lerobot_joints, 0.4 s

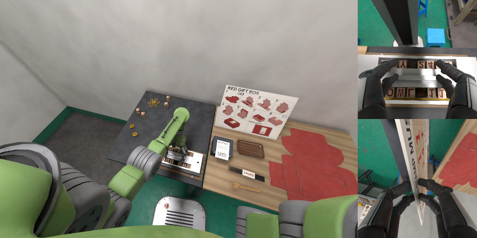R joints 101 -6 96 46 115 151 6, -17 -673 1248, -10 -36 -93, 98 14 -16, 0, tips 18 -7 146, 18 7 146, -18 7 146, -18 -6 146. L joints -18 -1 58 24 75 -157 -11, 368 73 904, -58 8 -81, 14 99 -1, 76, tips 18 46 146, 18 -46 146, -18 -50 146, -18 50 146. Torso joints 833. Base. Head 8 55. Camera 104 6 1669, 57 8 -82, 14 -99 0
{"right_j1.pos": 100.9, "right_j2.pos": -5.8, "right_j3.pos": 96.0, "right_j4.pos": 45.8, "right_j5.pos": 115.4, "right_j6.pos": 151.1, "right_j7.pos": 5.8, "right_grip.pos": 0, "right_thumb_x.pos": 18.2, "right_thumb_y.pos": -6.6, "right_thumb_z.pos": 145.5, "right_index_x.pos": 18.4, "right_index_y.pos": 7.3, "right_index_z.pos": 145.9, "right_middle_x.pos": -18.4, "right_middle_y.pos": 7.3, "right_middle_z.pos": 146.0, "right_ring_x.pos": -18.4, "right_ring_y.pos": -6.4, "right_ring_z.pos": 145.8, "left_j1.pos": -18.2, "left_j2.pos": -1.0, "left_j3.pos": 58.5, "left_j4.pos": 23.9, "left_j5.pos": 75.1, "left_j6.pos": -157.3, "left_j7.pos": -10.9, "left_grip.pos": 61, "left_thumb_x.pos": 18.3, "left_thumb_y.pos": 46.0, "left_thumb_z.pos": 146.4, "left_index_x.pos": 18.4, "left_index_y.pos": -46.3, "left_index_z.pos": 146.3, "left_middle_x.pos": -18.4, "left_middle_y.pos": -49.6, "left_middle_z.pos": 146.4, "left_ring_x.pos": -18.4, "left_ring_y.pos": 49.8, "left_ring_z.pos": 146.4, "t1.pos": 833.0, "forward.pos": 0.0, "left.pos": 0.0, "turn_left.pos": 0.0, "pan.pos": 8.0, "tilt.pos": 54.9}

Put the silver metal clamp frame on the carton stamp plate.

{"right_j1.pos": 100.8, "right_j2.pos": -6.0, "right_j3.pos": 96.4, "right_j4.pos": 45.8, "right_j5.pos": 115.1, "right_j6.pos": 151.2, "right_j7.pos": 5.7, "right_grip.pos": 0, "right_thumb_x.pos": 18.0, "right_thumb_y.pos": 18.5, "right_thumb_z.pos": 129.5, "right_index_x.pos": 19.4, "right_index_y.pos": -27.7, "right_index_z.pos": 123.0, "right_middle_x.pos": -17.4, "right_middle_y.pos": -27.8, "right_middle_z.pos": 123.0, "right_ring_x.pos": -19.4, "right_ring_y.pos": 30.6, "right_ring_z.pos": 117.8, "left_j1.pos": -18.2, "left_j2.pos": -1.1, "left_j3.pos": 58.5, "left_j4.pos": 24.0, "left_j5.pos": 75.0, "left_j6.pos": -157.3, "left_j7.pos": -10.9, "left_grip.pos": 60, "left_thumb_x.pos": 18.3, "left_thumb_y.pos": 45.6, "left_thumb_z.pos": 147.1, "left_index_x.pos": 18.4, "left_index_y.pos": -45.5, "left_index_z.pos": 146.6, "left_middle_x.pos": -18.4, "left_middle_y.pos": -7.1, "left_middle_z.pos": 138.3, "left_ring_x.pos": -18.4, "left_ring_y.pos": 7.3, "left_ring_z.pos": 138.3, "t1.pos": 833.3, "forward.pos": 0.0, "left.pos": 0.0, "turn_left.pos": 0.0, "pan.pos": 8.0, "tilt.pos": 54.9}
